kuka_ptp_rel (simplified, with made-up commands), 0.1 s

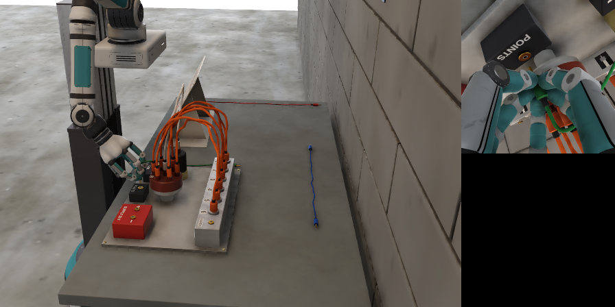R joints 91 59 104 69 43 -153, 209 -482 83, 63 0 -77, 77 -2 63, 13, tips 0 -15 144, 12 -3 145, 10 11 143, -8 11 143, -10 -2 146. Torso joints 867. Base. Camera 636 -1882 832, -9 90 -42, 100 10 0

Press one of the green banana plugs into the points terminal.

PTP_REL {A1 0.04, A2 0.26, A3 -0.15, A4 0.08, A5 -0.03, A6 -0.16}
GRIP(9.3)
